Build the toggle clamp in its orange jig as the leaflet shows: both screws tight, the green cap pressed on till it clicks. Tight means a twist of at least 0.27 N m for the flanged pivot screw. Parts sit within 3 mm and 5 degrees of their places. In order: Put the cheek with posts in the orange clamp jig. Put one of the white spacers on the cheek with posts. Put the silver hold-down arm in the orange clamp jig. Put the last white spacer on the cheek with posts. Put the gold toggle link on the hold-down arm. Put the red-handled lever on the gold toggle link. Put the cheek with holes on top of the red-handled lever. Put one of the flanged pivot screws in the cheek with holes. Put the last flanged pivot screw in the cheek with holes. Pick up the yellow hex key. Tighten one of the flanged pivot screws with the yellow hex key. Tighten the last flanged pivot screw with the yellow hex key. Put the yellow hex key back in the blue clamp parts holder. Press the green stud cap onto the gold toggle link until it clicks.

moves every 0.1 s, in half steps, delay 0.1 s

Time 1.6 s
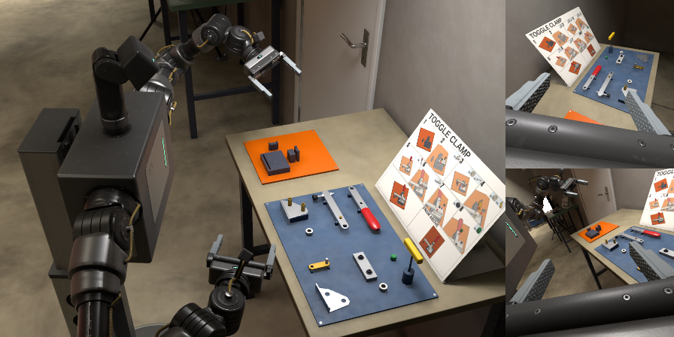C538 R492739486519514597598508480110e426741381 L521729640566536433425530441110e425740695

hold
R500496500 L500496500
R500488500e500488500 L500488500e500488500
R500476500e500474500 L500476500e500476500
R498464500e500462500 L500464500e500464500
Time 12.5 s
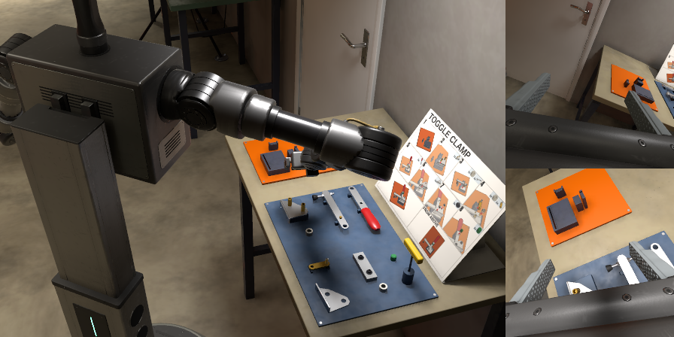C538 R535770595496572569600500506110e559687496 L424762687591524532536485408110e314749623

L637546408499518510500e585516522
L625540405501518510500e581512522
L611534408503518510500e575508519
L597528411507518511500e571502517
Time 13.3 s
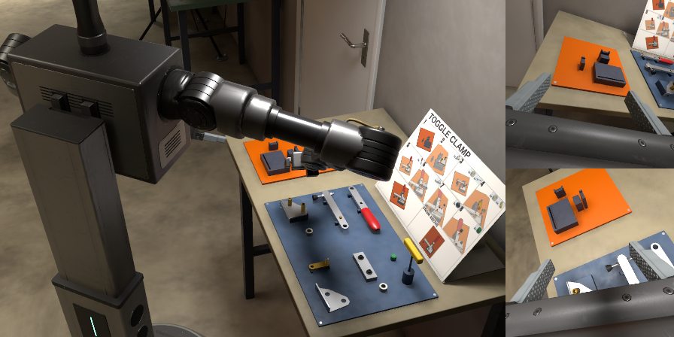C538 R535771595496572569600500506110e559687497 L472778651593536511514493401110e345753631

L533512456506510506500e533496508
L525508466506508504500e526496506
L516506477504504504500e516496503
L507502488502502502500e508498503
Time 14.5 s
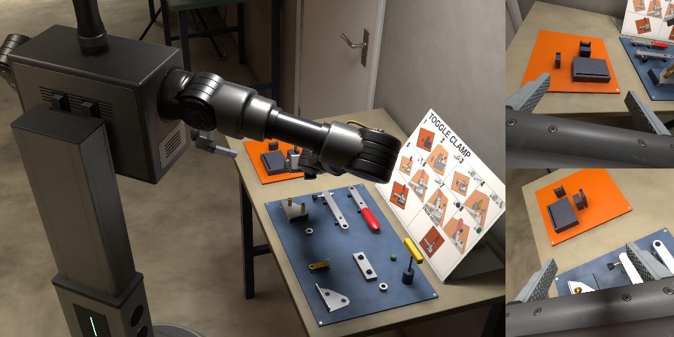C538 R533773593498571571600500503095e558688496 L481782639591541505506500400110e354752633

R455550455512518501460
R455554455512520501460
R463554463510518499469
R475546480508514499500
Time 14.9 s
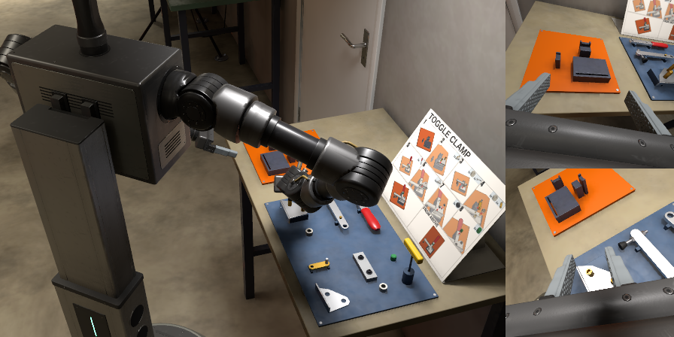C538 R524783584506565576600501491037e554699493 L481781639591541505506500400110e354752633

R488532493506510498500
R496516500
hold
hold
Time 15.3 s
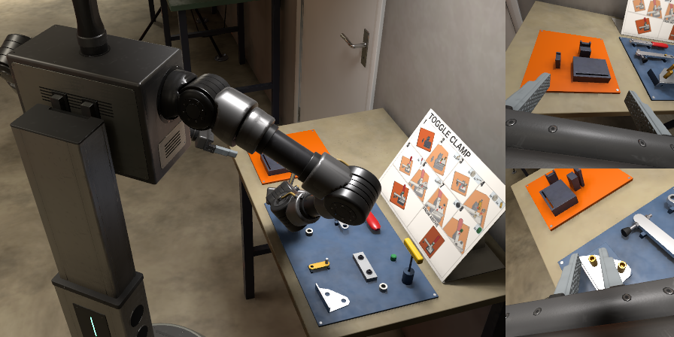C538 R522789583511562577599500485028e549710490 L481781639591541505506500400110e354752633

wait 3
R500498502
hold
R500498502
hold
hold
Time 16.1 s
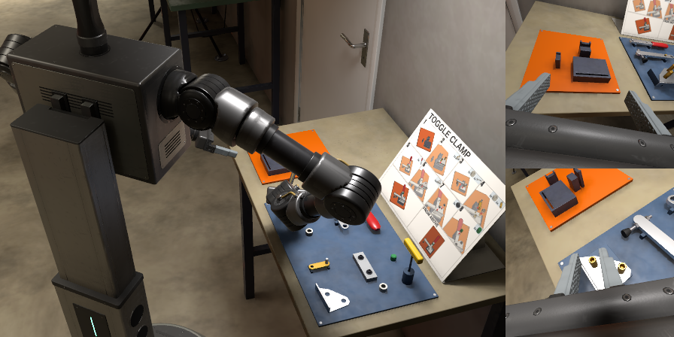C538 R522789583511562577599500485028e549710491 L481781639591541505506500400110e354752633

R502516504498500500500
R504532506
R501536508
R501530508
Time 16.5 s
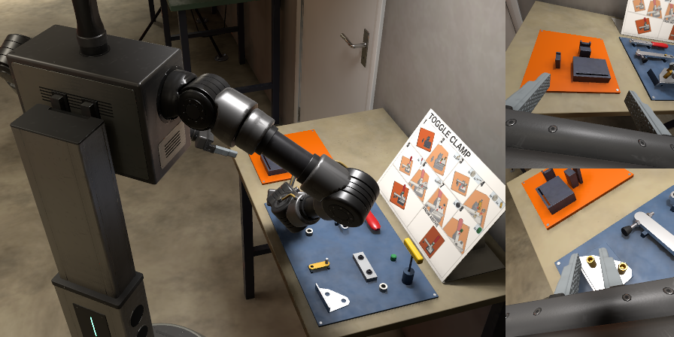C538 R522793584511563577599500485028e548712491 L481781639591541505506500400110e354752633

R502518506
hold
hold
R498498500500500500472
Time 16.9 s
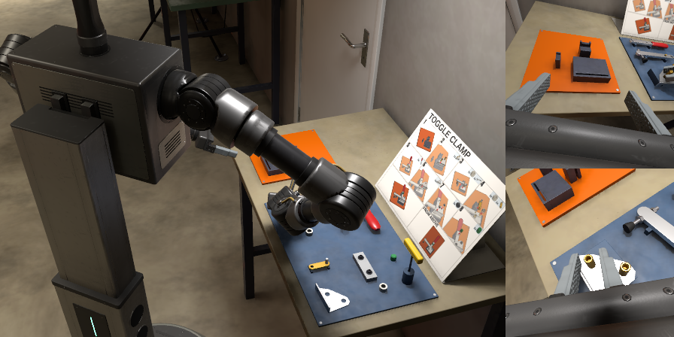C538 R522796585511563577599500485028e547715492 L481781639591541505506500400110e354752633

hold
hold
hold
R500498500
